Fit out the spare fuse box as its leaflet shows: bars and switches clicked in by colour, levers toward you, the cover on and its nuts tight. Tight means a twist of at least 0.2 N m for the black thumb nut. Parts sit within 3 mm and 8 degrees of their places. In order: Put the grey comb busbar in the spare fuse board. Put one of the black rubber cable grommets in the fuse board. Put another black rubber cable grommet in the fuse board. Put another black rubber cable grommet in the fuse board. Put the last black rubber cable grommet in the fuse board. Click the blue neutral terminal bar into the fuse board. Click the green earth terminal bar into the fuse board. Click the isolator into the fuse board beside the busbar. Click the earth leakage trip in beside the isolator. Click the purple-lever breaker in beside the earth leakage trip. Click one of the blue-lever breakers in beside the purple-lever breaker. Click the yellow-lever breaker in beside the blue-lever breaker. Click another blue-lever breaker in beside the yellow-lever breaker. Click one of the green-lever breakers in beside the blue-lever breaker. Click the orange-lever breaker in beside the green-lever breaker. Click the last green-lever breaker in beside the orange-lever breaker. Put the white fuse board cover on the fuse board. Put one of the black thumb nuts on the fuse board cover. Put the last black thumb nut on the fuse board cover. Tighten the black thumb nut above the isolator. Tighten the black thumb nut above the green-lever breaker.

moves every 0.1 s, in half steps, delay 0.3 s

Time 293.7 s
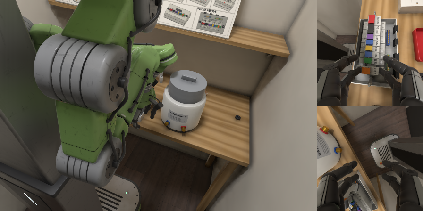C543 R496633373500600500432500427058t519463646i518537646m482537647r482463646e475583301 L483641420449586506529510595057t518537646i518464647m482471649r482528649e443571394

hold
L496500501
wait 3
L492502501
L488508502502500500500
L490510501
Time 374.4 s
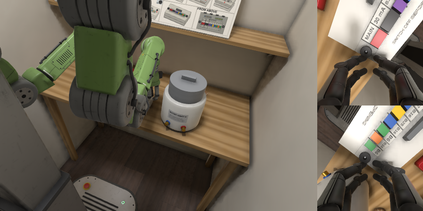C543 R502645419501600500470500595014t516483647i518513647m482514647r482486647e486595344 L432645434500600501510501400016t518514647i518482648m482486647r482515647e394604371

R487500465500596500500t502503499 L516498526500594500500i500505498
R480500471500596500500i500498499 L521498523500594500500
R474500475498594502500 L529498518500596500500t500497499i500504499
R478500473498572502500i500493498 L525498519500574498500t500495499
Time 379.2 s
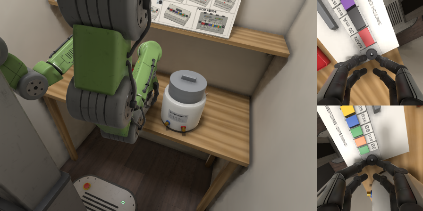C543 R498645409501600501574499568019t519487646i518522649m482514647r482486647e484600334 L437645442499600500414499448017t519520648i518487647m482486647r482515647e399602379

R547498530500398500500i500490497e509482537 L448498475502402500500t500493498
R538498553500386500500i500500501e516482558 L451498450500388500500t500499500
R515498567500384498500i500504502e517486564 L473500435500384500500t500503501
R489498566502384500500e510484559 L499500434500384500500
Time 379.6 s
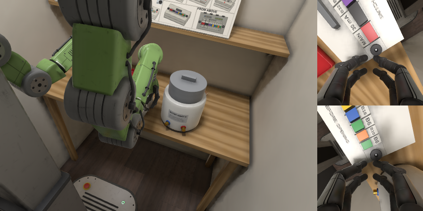C543 R503645407500600500556500583008t518486646i518511645m482514647r482486647e484598335 L434645445500600500429500430009t518511645i518486646m482486647r482515647e397602378

R474498544502406500500i500503501 L517500451500406500500t500503501
R473498510502444500500i500502500 L526500484500444500500
R481498482502496500500 L520500511500496500500
R494500469500548502500 L510498525498548498500
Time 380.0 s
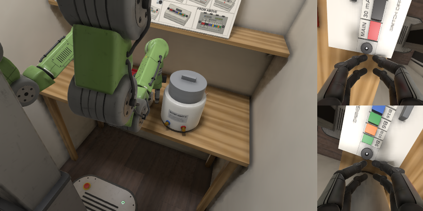C543 R504645420500600499478500597011t518486646i518513647m482514647r482486647e487595347 L430645432500600500501500400011t518513646i518486646m482486647r482515647e392604368

R501500464500582502500 L506498529498582498500
R501500464500594502500t502504499 L506500529500594500500i500505499
R495500464500596500500t502504499 L512500529500596500500i500505499
R487500465500596500500 L516498526500594500500i500505499
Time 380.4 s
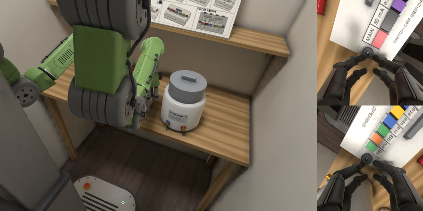C543 R502645417500600500484500599015t517483647i518514647m482514647r482486647e486596342 L432645435500600500495500400016t518514646i518482647m482486647r482515647e394604372

R480500471500594500500 L521498523500594500500
R474500475500594502500i500495499 L529498518500594500500t500497499
R478502475498572500500 L527498518500572500500t500495499
R489502467498532500500t499499500i500490497 L516498526t500493498
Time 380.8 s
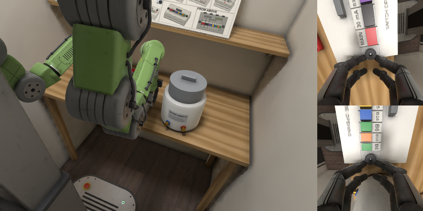C543 R501645411500600501548499588017t519486647i518519648m482514647r482486647e484598336 L434645441500600500435500424015t518517647i518486647m482486647r482515647e397602377

R510502472498482502500i500487496 L493498521502482498500t500490497i500499500
R536502495498432502500i500485496 L462498501502432498500t501490497i500498500
R546500528500400500500i500488497 L448498475502400500500
R538498553500388500500i500499500 L451500450500388500500t500501500
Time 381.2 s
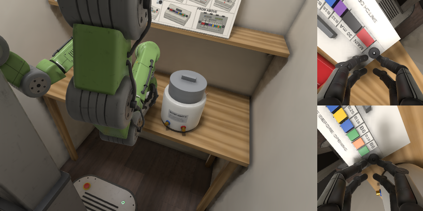C543 R498645406501600500577499564019t519486646i518521648m482514647r482486647e484599332 L438645445499600500411499454014t518518648i518488646m482486647r482515647e400601381

R515498567500386498500i500504501 L473500437500384500500t500504501
R489498566500384500500i500506502 L498500432500384500500
R472498544502406500500 L519500451500406500500
R473498508502446500500 L526500484498446500500
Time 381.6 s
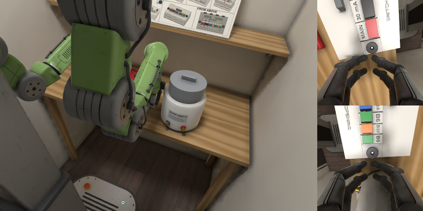C543 R506645413500600500518500598007t518486646i518509645m482514647r482486647e486597342 L429645439500600500462500407009t519511646i518486646m482486647r482515647e394604372

R483498480502496500500 L520500511498496500500
R494500469500548502500 L512498525500548498500
R499500464500582502500e496504470 L506498529500582498500e508500513
R501500464500594500500t502504499 L506500529498594500500i500505499
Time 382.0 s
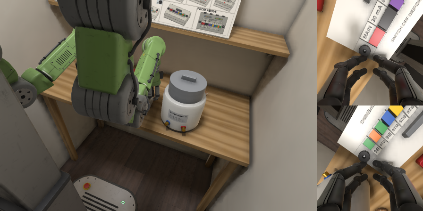C543 R502645420501600500464500593013t517485647i518514647m482514647r482486647e486596345 L431645432499600500516500401013t519514646i518485647m482486647r482515647e393604370

R495500464500594500500 L510500529498596500500i500506499
R487500467500594500500t502503499i500498499 L516498528500594500500
R480500473500594500500 L521498523500594500500i500505499
R476500475500594500500t501502500i500495498 L527498518500594500500t500496499
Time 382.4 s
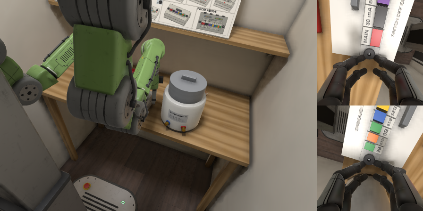C543 R502645414500600500517500599015t518485647i518516647m482514647r482486647e485597339 L433645438500600500463500407016t519515647i518483647m482486647r482515647e396603375

R480500473500570502500i500492498 L525498519500572498500t500494499
R489502467500530502500t499499501i500490497 L518498526502532498500t500492498
R511502476498480502500i500487496 L495500521502482500500t500490497i500499500
R536500499498432500500i500485496 L464500501502432500500t500490497i500498500
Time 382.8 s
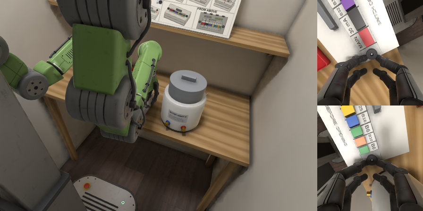C543 R498645409501600501573499568019t520487646i518522648m482514647r482486647e484599334 L437645443499600499415499448016t518520648i518488646m482486647r482515647e399602380

R545498530500398500500i500489497 L446498475500400500500
R538498553500386500500i500500501 L451498450500388500500t500501501
R515498567500384498500i500504502 L473500435500384500500t500504501i500499500
R489498566500386498500i500506502 L500500431500384500500
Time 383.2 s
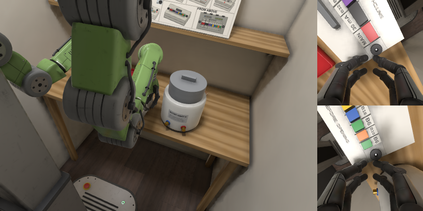C543 R503645407500600500556500583008t519486647i518510645m482514647r482486647e484598335 L433645445500600500429500430007t518511646i518487646m482486647r482515647e397602378

R474498544502406500500 L517500451500406500500
R473498508502444500500 L526500484500446500500
R483498480502496500500 L520500513500496500500
R494500469500548502500 L510498525498548498500
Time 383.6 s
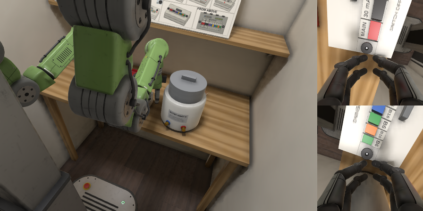C543 R504645420500600499478501598010t519486647i518513647m482514647r482486647e487595347 L430645432500600500502500400011t518514646i518486646m482486647r482515647e392604368

R499502464500582502500t501502499 L508498529498582498500
R501500465500594502500t502504498e494504469 L508500529500594500500i500504500e508498517
R495500464500594502500t502504498 L512500529500594500500
R487500465500594500500 L516498526500594500500i500504500
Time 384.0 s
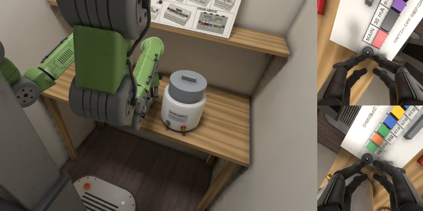C543 R502645417500600500484500599015t517483648i518514647m482514647r482486647e486597342 L432645435500600500495500400016t518514646i518482647m482486647r482515647e394604372

R480500471500594500500t501503499i500497499 L521498523500594500500i500504499
R476500475500594500500t500502499i500495498 L529498518500594500500
R480502473498572500500t500501500i500492498 L525498519500572500500t500495499
R489502467498532502500t499499501i500489497 L516498526t501493498
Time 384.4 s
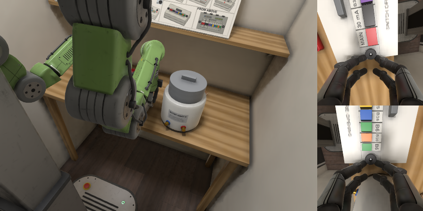C543 R501645411500600501548499588017t519486646i518519648m482514647r482486647e484598336 L434645441500600500435500424016t518517647i518485647m482486647r482515647e397603377

R509502475498482502500t499498501i500487496 L493498521502482498500t501490498i500499500
R534500497500432500500i500485496 L464498503502432498500t501491497
R544500528500400500500i500489496 L448498475500400500500t500493498i500498500
R540498553500386500500i500499500 L451498450500386500500t500500499
